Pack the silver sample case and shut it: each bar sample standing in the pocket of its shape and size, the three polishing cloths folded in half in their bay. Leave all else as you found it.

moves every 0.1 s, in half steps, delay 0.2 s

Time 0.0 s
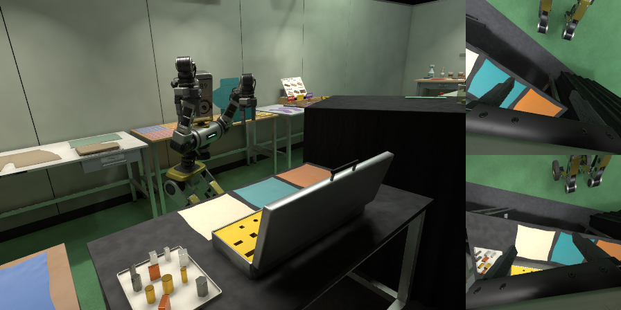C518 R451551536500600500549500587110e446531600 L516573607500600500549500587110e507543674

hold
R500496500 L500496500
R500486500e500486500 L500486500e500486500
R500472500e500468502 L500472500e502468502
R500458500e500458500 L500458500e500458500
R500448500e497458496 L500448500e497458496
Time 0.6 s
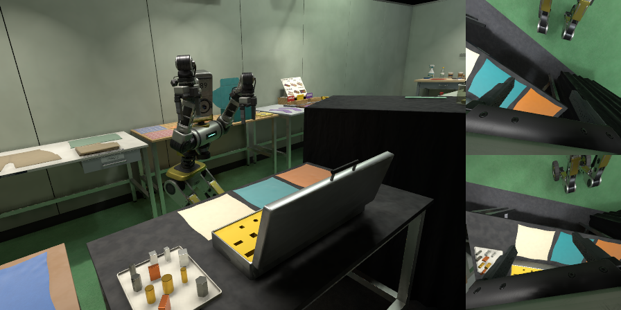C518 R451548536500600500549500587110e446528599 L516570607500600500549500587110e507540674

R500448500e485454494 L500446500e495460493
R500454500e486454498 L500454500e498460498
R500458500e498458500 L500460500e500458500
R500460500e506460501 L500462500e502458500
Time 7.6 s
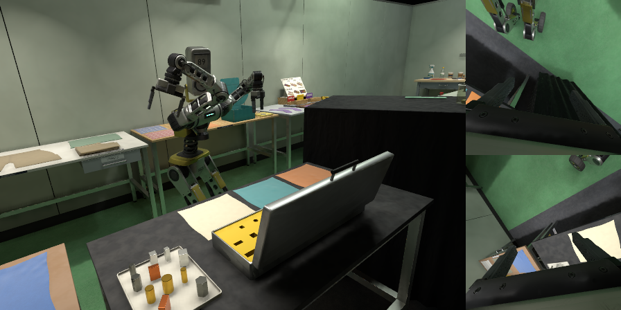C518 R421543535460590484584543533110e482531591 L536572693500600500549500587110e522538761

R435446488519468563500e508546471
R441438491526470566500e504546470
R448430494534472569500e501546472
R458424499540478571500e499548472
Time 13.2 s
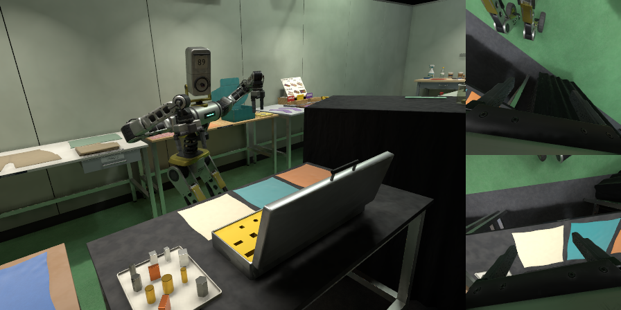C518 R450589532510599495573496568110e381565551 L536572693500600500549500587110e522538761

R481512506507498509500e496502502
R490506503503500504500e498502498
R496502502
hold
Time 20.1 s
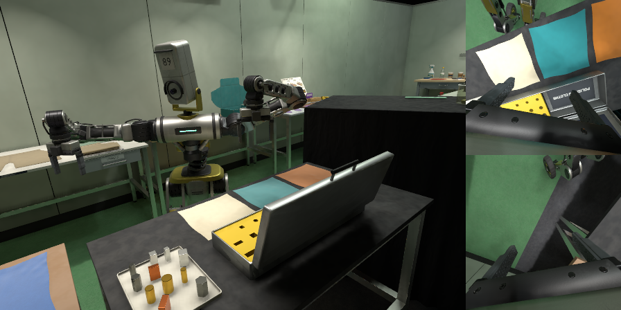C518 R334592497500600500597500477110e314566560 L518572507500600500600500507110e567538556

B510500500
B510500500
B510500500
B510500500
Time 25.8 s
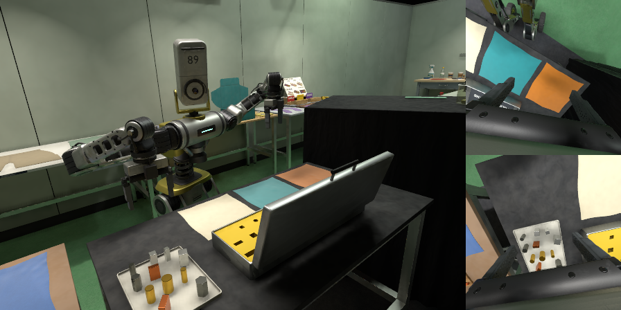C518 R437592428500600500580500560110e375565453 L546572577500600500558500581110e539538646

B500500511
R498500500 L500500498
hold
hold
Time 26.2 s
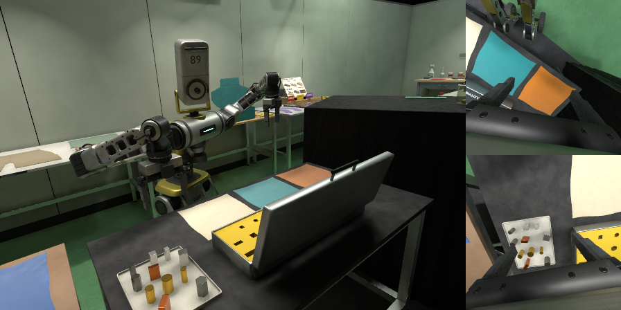C518 R446592428500600500575500566110e383565448 L545572584500600500553500585110e533538652

hold
R498516498500500500488
R495536493500500500464
R491556491500502500500
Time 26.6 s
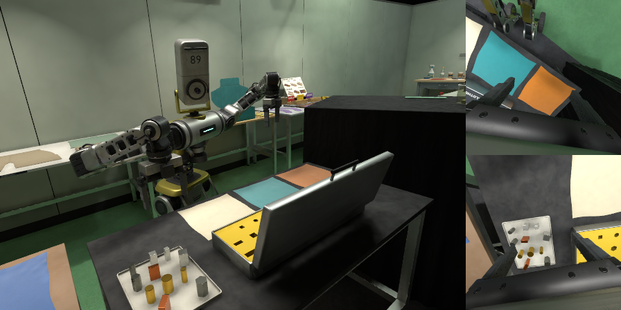C518 R446592428500600500575500566110e383566448 L545572583500600500553500585110e534538652

R489568489500502500473
R490576487
R490576487500502500483
R491568489
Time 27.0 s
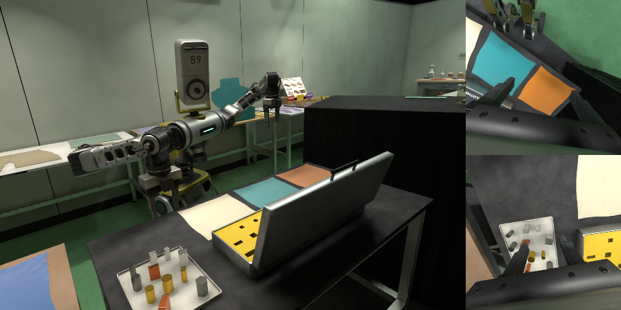C518 R444603426500600500576500565050e379566451 L545572583500600500553500585110e534538652

R491556489498502500491
R493542491
R497530496500500500500
R498516498
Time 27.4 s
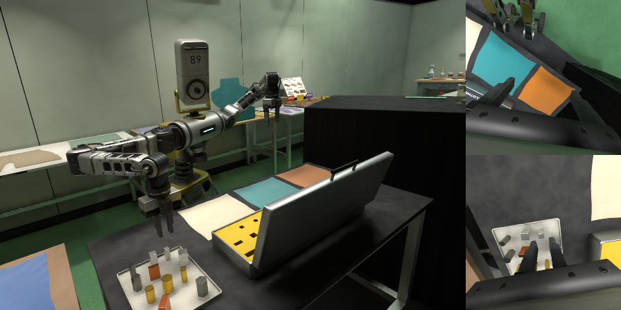C518 R442619423500600500577500564024e377565453 L545572583500600500553500585110e534538652

hold
hold
hold
R500508498
R502518498
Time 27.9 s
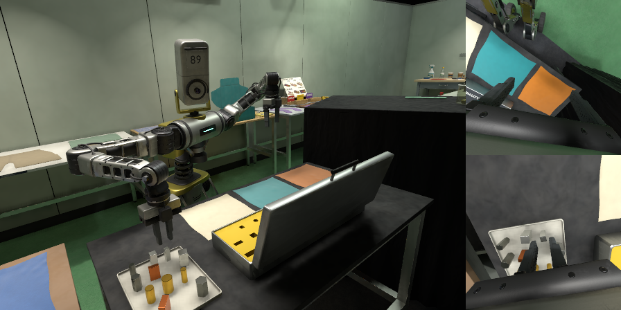C518 R442622423500600500577500564024e377565453 L545572583500600500553500585110e534538652

R502530496
R500536496
R500536498
R500532498
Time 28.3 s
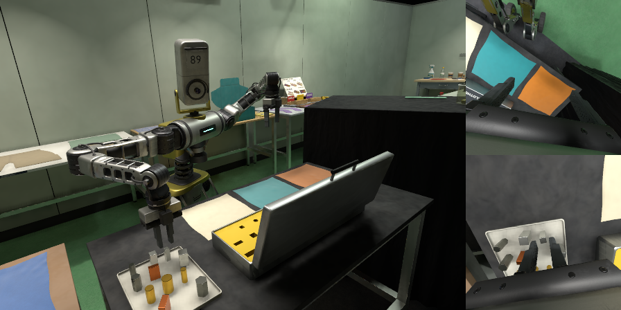C518 R442626422500600500577500564024e377565453 L545572583500600500553500585110e534538652

R500524500
R500516500
R500508500
hold
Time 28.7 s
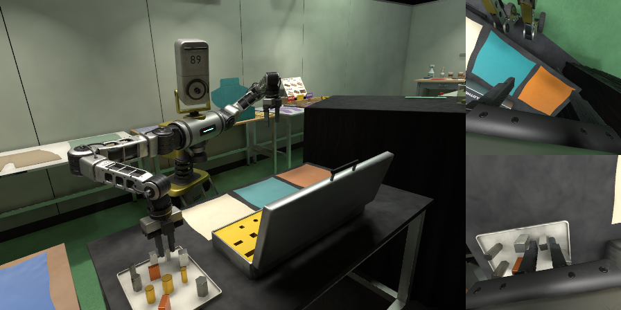C518 R442633422500600500577500564024e378565452 L545572583500600500553500585110e534538652

hold
R500500500500500500484
hold
hold
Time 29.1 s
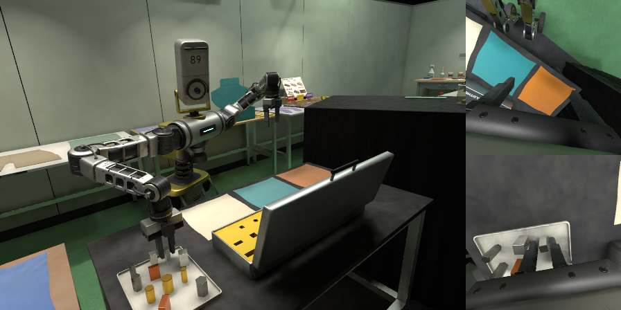C518 R442634422500600500577500564024e378565452 L545572583500600500553500585110e534538652

hold
hold
R500500500500500500504
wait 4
R500482500
R500460500e494506503
R500438502
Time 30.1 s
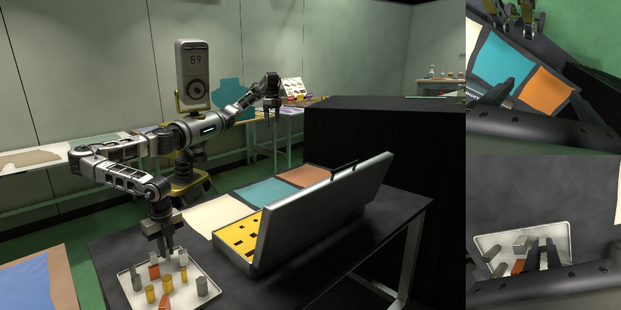C518 R442634422500600500577500564013e378565452 L545572583500600500553500585110e534538652

R502424502
R510420503
R523424507
R544444515500502500500
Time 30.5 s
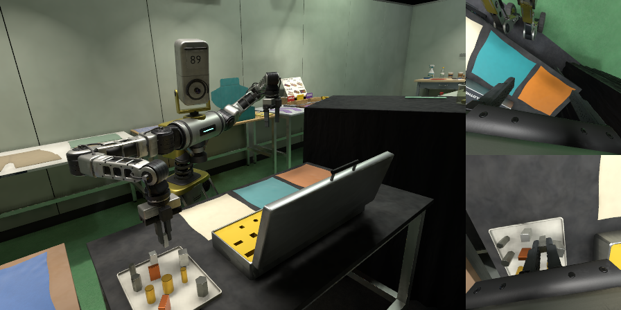C518 R442619422500600500577500564013e377565453 L545572583500600500553500585110e534538652

R564464522
R575484527500502500500
R579496528500502500500
R581502528500502500500
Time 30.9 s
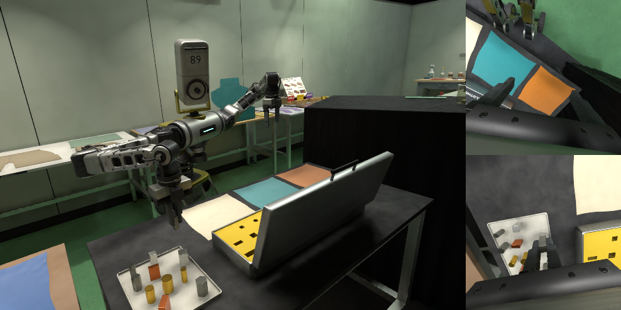C518 R453608426500600500578500563013e384566448 L545572583500600500553500585110e533538652

R581500528500504500500
R579500528
R579500528500502498500e571496476 Le500500500
R581500528
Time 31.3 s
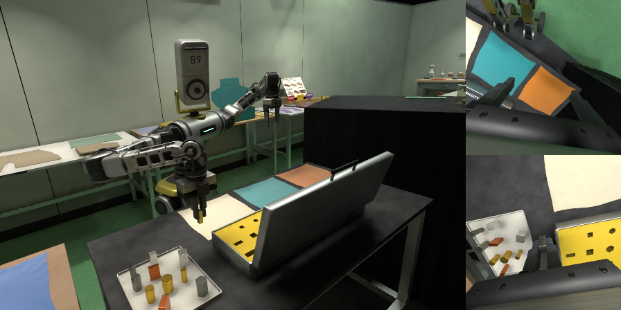C518 R473608433499600500579501561013e402567439 L545572583500600500553500585110e534538652

R581498528500502498500
R579500528500502500500
R576504525500502500500
R560520521
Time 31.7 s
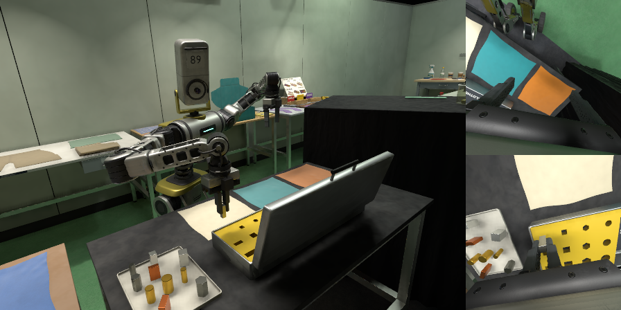C518 R488608438500600500580500560013e415566436 L545572583500600500553500585110e533538652

R540536515
R519540506
R506538501
R500530500
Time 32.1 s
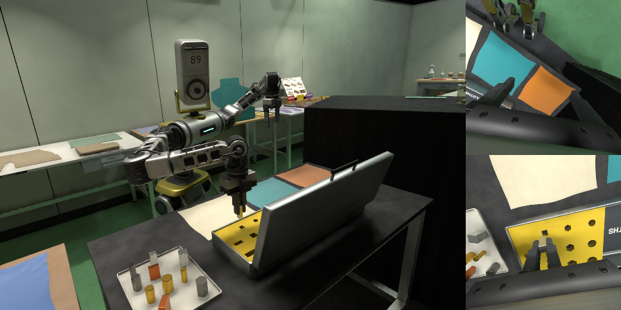C518 R500614442500600500580500560013e429569435 L545572583500600500553500585110e533538652

R500522500
hold
hold
hold
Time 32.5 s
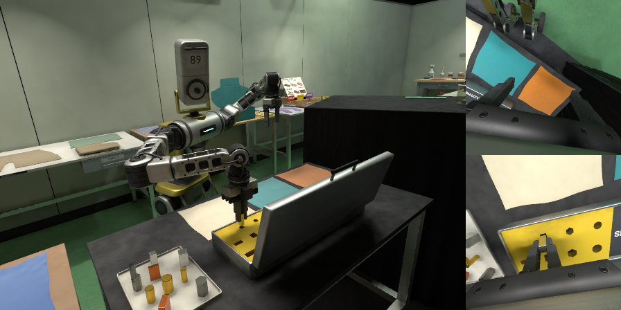C518 R500619442500600500580500560013e428570435 L545572583500600500553500585110e533538652

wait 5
R500502500
R500504500
R500506500
R500506500
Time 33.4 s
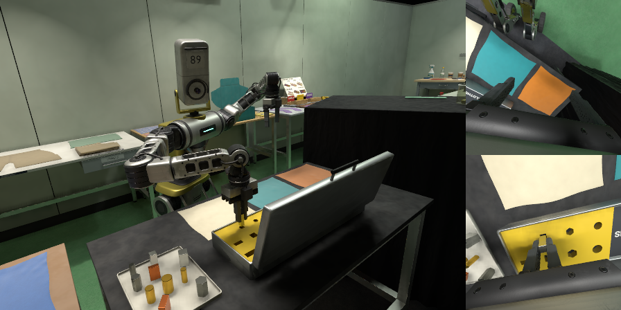C518 R500620442500600500580500560013e428570435 L545572583500600500553500585110e534538652

R500506500
R500506500
R500508500
R500510500
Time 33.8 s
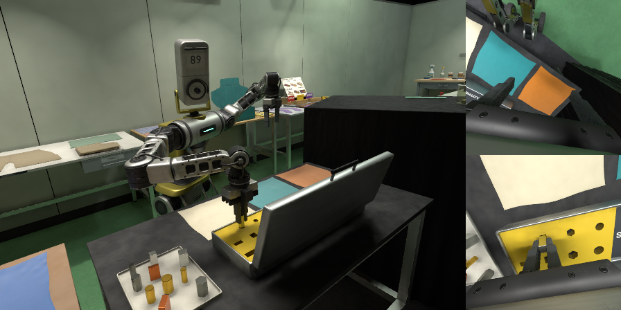C518 R500621442500600500580500560013e428571435 L545572583500600500553500585110e534538652

R500510500
R500512500
R500512500
R500512500
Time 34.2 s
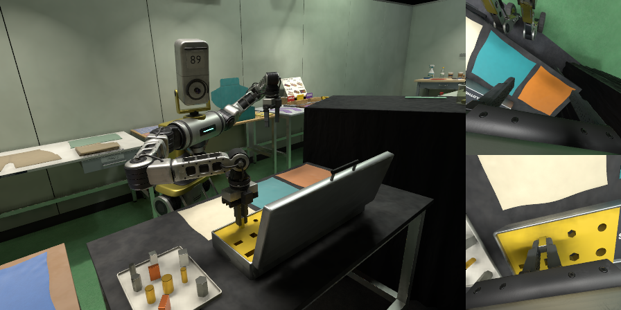C518 R500623442500600500580500560013e428571435 L545572583500600500553500585110e534538652

R500510500
R500506500
R500504500
hold
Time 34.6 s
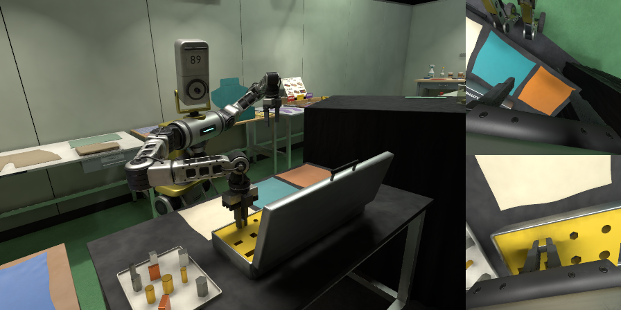C518 R500625442500600500580500560013e428572435 L545572583500600500553500585110e534538652

hold
hold
R500498500500502500510
R500498500500502500508
hold
